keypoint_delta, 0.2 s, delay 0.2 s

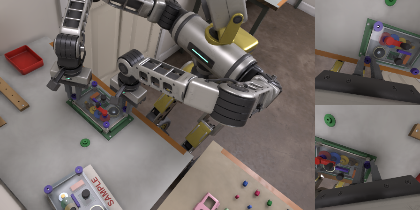R -158 681 527, 0 100 0, -99 0 13, 18. L 17 681 497, 0 100 0, -80 0 60, 19. Base. Camera 737, 15 78 60, 98 -18 0

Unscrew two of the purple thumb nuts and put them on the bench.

R500500500499500544502500456 L500500500479500461521500538 B500500500
